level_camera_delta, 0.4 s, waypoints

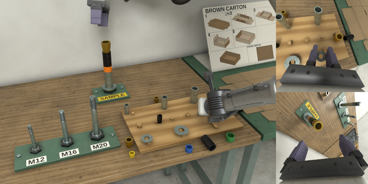R -148 371 1057, -9 91 -41, -11 -41 -90, 94. L 237 589 792, 4 67 74, 100 0 -6, 27. Base. Camera 672, 0 55 84, 100 1 0

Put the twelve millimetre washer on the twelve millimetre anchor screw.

R500500500 L360469448500476501492
